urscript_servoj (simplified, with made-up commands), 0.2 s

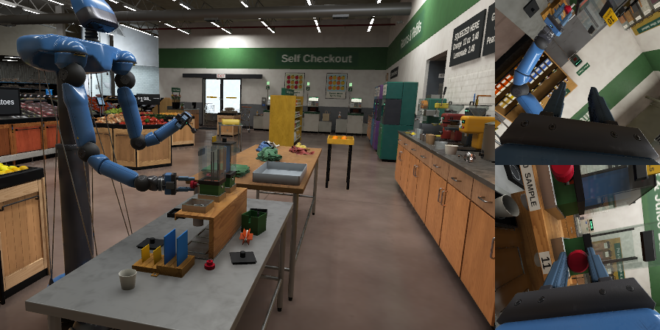R joints 5 6 69 120 -28 -34, 659 -171 238, 94 33 0, 0 0 100, 37. L joints 33 5 120 96 -106 -108, 436 190 489, 27 -96 -8, 61 11 79, 43. Torso joints 773. Base. Camera 1318 -1727 634, -24 95 -18, 97 25 3
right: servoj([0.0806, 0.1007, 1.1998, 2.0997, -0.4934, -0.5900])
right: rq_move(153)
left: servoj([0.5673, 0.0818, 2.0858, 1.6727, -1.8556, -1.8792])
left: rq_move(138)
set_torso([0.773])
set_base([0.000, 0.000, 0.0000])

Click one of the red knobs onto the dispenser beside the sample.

right: servoj([0.0805, 0.1163, 1.1795, 2.1075, -0.4955, -0.5991])
right: rq_move(180)
